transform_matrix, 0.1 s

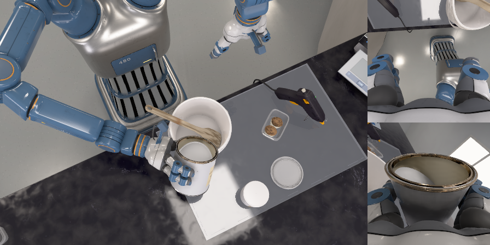R 667 -7 226, 67 74 -6, 58 -47 66, 101, tips 0 -62 117, 14 63 118, -17 62 118. L 457 242 321, 0 0 -100, 0 -100 0, 115, tips 0 72 116, 15 -71 117, -15 -71 117. Camera 801 -82 1098, -26 12 -96, 43 90 0
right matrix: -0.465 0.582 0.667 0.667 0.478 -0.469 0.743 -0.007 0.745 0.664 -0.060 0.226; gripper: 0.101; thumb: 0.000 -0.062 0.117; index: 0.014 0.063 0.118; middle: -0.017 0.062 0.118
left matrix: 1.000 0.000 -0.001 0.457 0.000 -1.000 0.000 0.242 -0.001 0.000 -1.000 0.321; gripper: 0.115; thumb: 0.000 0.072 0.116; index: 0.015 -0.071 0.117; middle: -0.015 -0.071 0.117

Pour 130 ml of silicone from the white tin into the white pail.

right matrix: -0.503 0.571 0.649 0.656 0.491 -0.430 0.758 -0.005 0.711 0.700 -0.064 0.229; gripper: 0.087; thumb: 0.000 -0.036 0.117; index: 0.016 0.042 0.120; middle: -0.014 0.039 0.120
left matrix: 1.000 0.000 0.000 0.456 0.000 -1.000 0.000 0.242 0.000 0.000 -1.000 0.321
